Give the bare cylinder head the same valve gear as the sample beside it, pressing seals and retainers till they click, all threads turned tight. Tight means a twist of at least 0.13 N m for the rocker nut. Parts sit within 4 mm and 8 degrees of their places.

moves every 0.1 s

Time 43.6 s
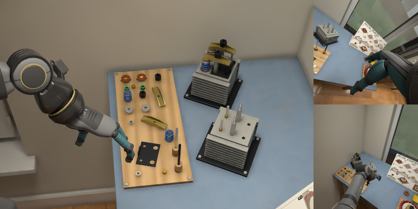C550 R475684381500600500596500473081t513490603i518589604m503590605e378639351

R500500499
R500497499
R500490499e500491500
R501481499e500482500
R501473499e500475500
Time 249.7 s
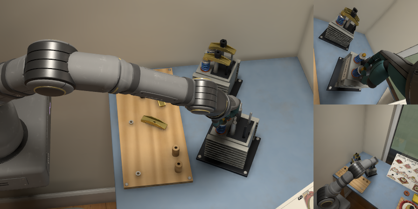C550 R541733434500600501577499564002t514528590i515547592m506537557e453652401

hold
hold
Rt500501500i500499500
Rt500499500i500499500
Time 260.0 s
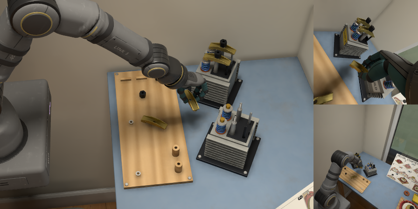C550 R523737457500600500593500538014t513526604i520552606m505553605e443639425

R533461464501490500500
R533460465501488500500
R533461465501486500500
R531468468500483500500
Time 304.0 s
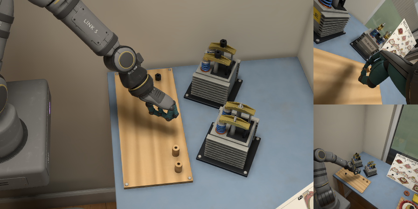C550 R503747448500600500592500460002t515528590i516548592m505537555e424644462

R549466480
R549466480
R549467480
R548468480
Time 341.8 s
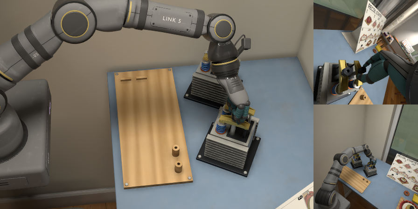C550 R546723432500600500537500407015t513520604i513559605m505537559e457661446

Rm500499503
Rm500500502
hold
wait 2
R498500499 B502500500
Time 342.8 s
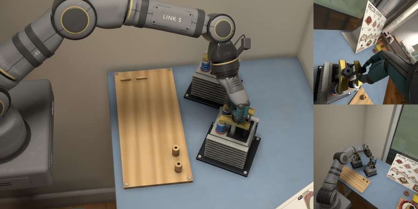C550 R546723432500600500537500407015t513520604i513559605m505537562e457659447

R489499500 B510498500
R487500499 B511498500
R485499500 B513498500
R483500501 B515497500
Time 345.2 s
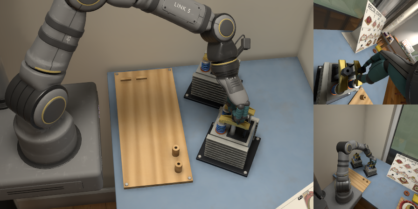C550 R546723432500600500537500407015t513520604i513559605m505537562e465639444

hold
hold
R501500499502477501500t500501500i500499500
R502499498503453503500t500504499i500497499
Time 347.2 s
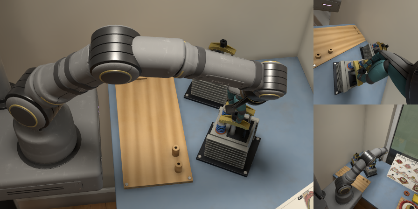C550 R546722431505599489463512592013t513521604i512558606m505537562e481646404

R499500499500432500500
R499500499499433501500
R499500499499433501500
R499500499499441501500
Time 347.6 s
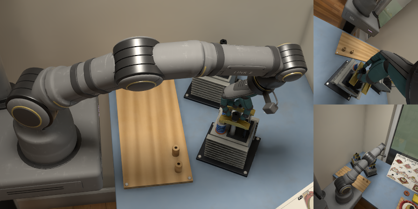C550 R546722431512599496407512534013t513521604i512558606m505537562e491657409

R500500500500462500500
hold
hold
hold
Rt500501500i501496499
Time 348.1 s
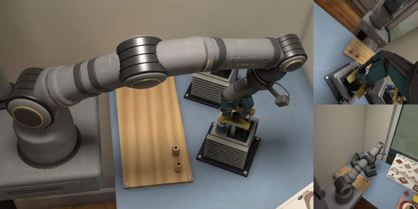C550 R546722432512599499401512512013t513521604i512558606m505537562e493659412

Rt500504500i501492499
hold
Rt500504500
Rt500503500i500501500
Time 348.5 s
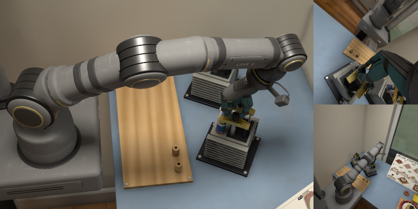C550 R546722432512599499401512512007t513525604i513553605m505537562e493659412

Rt499500500i500498500
Rt500505499i501493498m500500499
Rt501509497i502487496m500500497
R500500499500501500500t501512496i502486495
R500499500500519500500t501512496i502486495m500500497
R500499500500541500500m500500497
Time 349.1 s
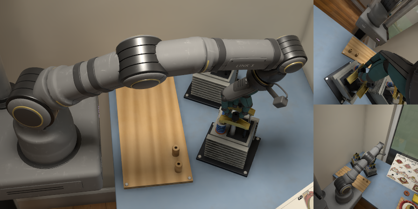C550 R546722432512599497404512524005t513526604i513551605m505537559e492658411

R500499501500559500500
R501499501500566500500m500500497
R501499500500568500500
R501499500501568500500
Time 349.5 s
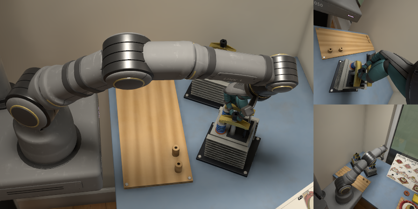C550 R546722432508599490441513580006t512526604i513550605m505537556e486651405

R501499500501567500500m500500498
R501499499501567500500
R501499499500568500500
R501499498500568500500t503513496i502488496m500500498
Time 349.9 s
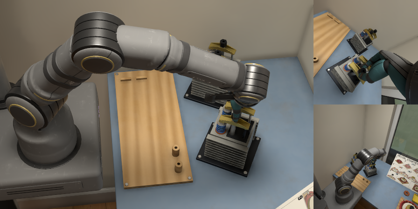C550 R546722432496599488530513595006t511526604i513550605m505537555e475640405

R501499498500568500500
R500499498500567500500
R500499498500563499500
R499500498499558499500
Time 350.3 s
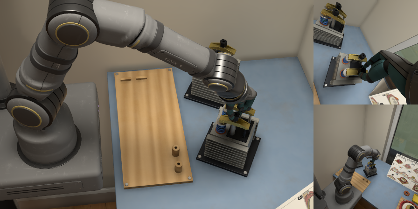C550 R546722432488599495589513544005t512527604i513551605m505537553e464632413

R499500498500554500500
R499500499500552500500t503511497m500501499
R499500499500551500500
R499499499499555500500
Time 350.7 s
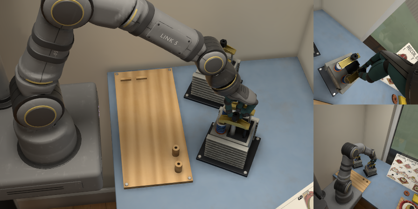C550 R546722432487599504597513482005t512527604i513552605m505538552e460631424

R499499498498560500500
R499500498498565500500
R498499499498567500500
R498499499499568500500
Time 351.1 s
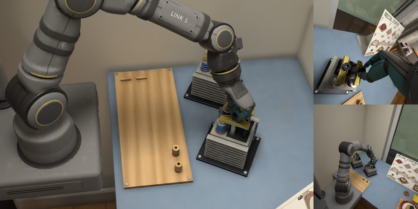C550 R546722431493599511555513418006t513527604i513552605m505538552e463634435

R498499499499568501500
R498500500499568501500
R498500500499567501500
R498500500499567501500
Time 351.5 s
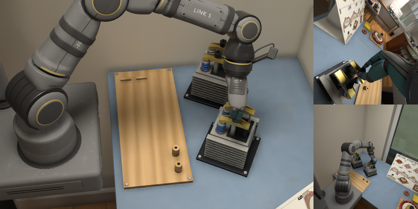C550 R546722431503599512475513404006t514526604i513551605m505538552e473644444

R499499500500566500500
R499499501500567500500
R499499501500566500500
R499500500500552501500
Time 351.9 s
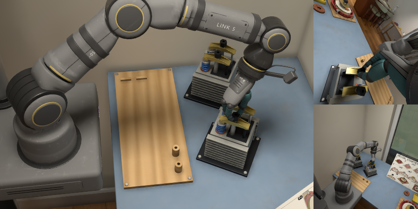C550 R546722432511599505413512453006t514526604i513551605m505538552e485655443

R500499500501530501500
hold
R500499499
hold
Rt500511497
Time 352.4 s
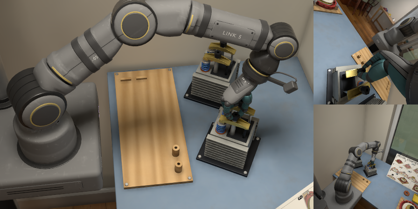C550 R546722432511599504406512468006t513526604i513551605m505538552e488658441

Rt500505498i501494498
R500499500500499500500t501500500i500501500
R500499500500498500500t500499500
R500500500500497500500t501499500i500502500
R500500499500485499500t500498500i500502500
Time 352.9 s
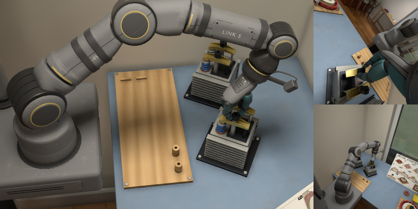C550 R546722432511599505407512466009t514524604i513553606m505538552e488658441

R500500498500466499500t500497500i500503500
R500499498500448500500t500497500
R500499499500439500500t500498500i500503500m500499503
R501499499499436500500t500499500m500498506
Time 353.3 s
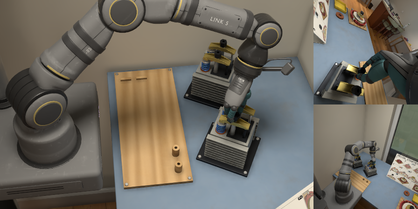C550 R546722432507599511444513418013t514522604i513557606m505537554e482652444

R501499499499436500500t499500500m500499507
R501499499499436500500m500499506
R501500499500435500500t499500500m500500502
R501500500500435500500m500500502
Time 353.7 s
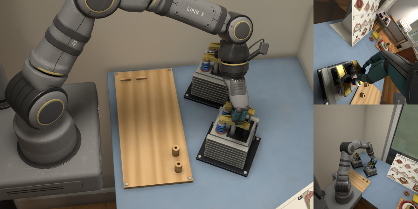C550 R546722431497599512519512403013t513522604i513558606m505536560e470641443

R501500500500435499500m500500502
R501499500501436499500
R501499500501436500500
R501499500500439500500m500501501
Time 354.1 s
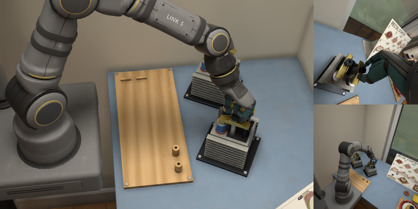C550 R546722432489599507583513446013t513522604i513558606m505536562e462633433

R501500500500443500500
R500500500501447500500
R501499499501449500500
R501499499501449500500
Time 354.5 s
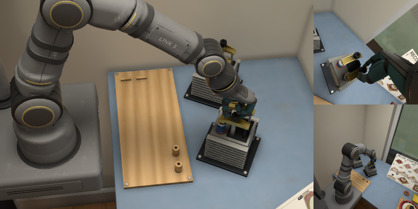C550 R546723432487599498599513510013t513522604i513558606m505537562e460631422

R501498500501446500500
R501499501502442500500
R501499501502438500500
R501499501503436500500
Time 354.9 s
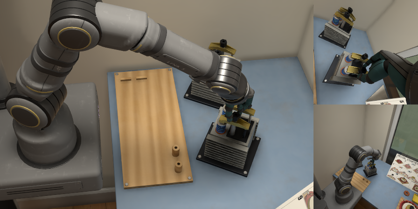C550 R546722432492599489568513572013t513522604i513558606m505537562e465633412

R500499501502435501500
R500499501502436501500
R499500500501436501500
R499500499501436501500
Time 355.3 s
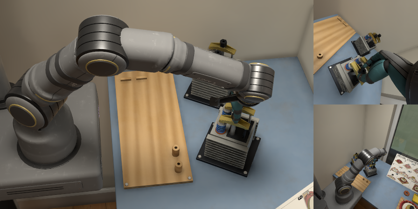C550 R546722432501599487495513599013t513522604i513558606m505537562e476642404

R499500499500436501500
R499500499500436501500
R500500500500450501500
R500500499500471501500
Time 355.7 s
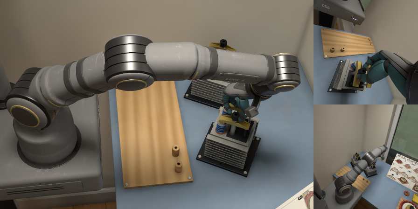C550 R546722432508599491431512572013t513522604i513558606m505537562e487652405

R500500500500490500500
hold
R500499500
R500499499
hold
Rt500503500i500496500
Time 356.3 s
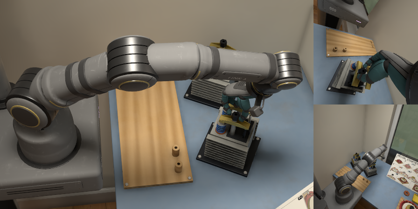C550 R546722432509599492428512569013t513522604i513558606m505537562e488654406

Rt500504500i500494500
Rt500504500
Rt500504500i500494500
Rt500499500i501494500
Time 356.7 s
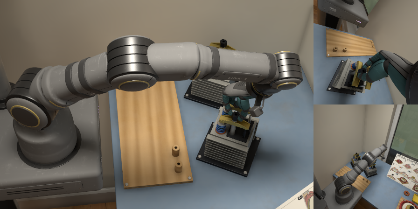C550 R546722432509599492429512569008t513525604i513553606m505537562e488654406

Rt500503499i500495498
Rt500508498i501491497m500500498
Rt501514496i502487495m500500497
R500500500500505500500
R500500500500524500500t501514496i502486495m500500497
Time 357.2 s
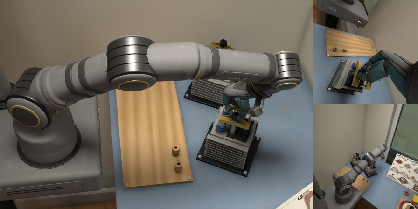C550 R546722432509599492429512570006t513526604i513551605m505537560e488654406

R501500500500545500500m500500497
R501499500500560500500
R501499500500564500500m500500497
R501500499500565500500
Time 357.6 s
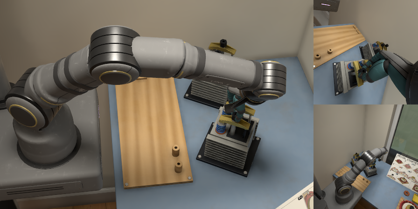C550 R546722432502599488484513598005t512526604i513550605m506537557e480645404

R501500499500564500500
R501500499500565500500t503513496m500500498
R501500498500565500500
R501500498500565499500
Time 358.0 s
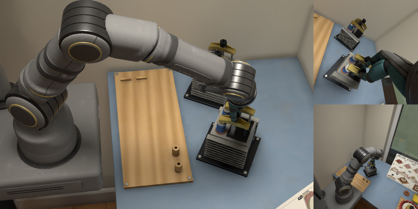C550 R546722432492599490559513580005t512526604i513551605m506537554e468635409

R500500497500563499500m500501498
R500500498500558499500
R499500498500554500500
R499500498500551500500
